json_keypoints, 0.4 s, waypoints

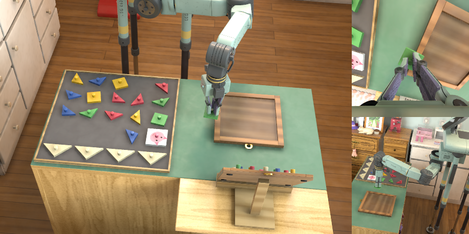R 668 267 826, -1 -1 -100, -34 94 0, 10. Base. Camera 1782 208 2022, -66 -4 -75, -9 100 3
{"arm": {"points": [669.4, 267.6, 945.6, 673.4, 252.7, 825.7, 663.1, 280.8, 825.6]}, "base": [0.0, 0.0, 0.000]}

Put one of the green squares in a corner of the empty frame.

{"arm": {"points": [704.6, 326.9, 936.2, 709.2, 318.6, 816.2, 699.1, 336.4, 816.3]}, "base": [-0.1, 0.2, 0.000]}
